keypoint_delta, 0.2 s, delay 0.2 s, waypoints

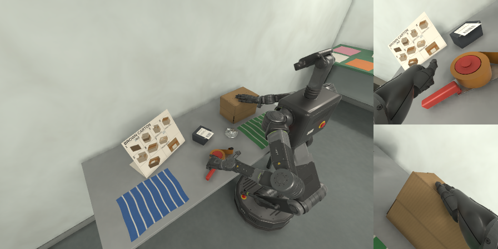R 409 939 1225, -34 90 28, -66 -43 61, 30, tips 56 104 74, 27 144 96, 4 154 101, -18 147 95, -40 123 85. L 92 1009 684, -15 97 17, 78 22 -58, 0, tips 55 -100 78, 22 -49 66, 5 -49 68, -12 -46 66, -29 -45 60. Base. Camera 1876, -5 67 74, 100 8 0

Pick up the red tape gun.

R498503501494496504514511487t500500500i500498501m501494506r500500499l500499501 L487492515546495530546497530t500500500i500500497m500500497r500500497l500500499
